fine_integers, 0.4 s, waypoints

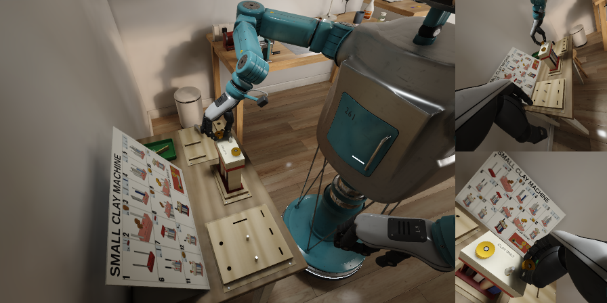R 513 -169 194, 0 0 -100, 100 -8 0, 19, tips 16 30 124, 24 63 125, 7 66 125. L 400 281 253, 0 0 -100, -69 72 0, 35, tips 15 -12 125, 15 -81 126, 7 -43 74. Base. Camera 658 339 667, -22 -65 -72, -94 35 -3
51280,-16861,19373,23046,21313,-68,1948,1562,2979,12397,2423,6260,12513,691,6595,12520,40003,28067,25297,11730,-29134,9,3525,1471,-1220,12464,1526,-8145,12580,664,-4344,7393,0,0,0

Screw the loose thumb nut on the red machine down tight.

51375,-17087,19288,30303,8177,-104,465,1625,4490,11932,2267,5720,12361,645,5869,12282,40040,28007,25294,11728,-29135,13,3552,1489,-1219,12463,1529,-8167,12581,663,-4338,7396,-18,3,-3
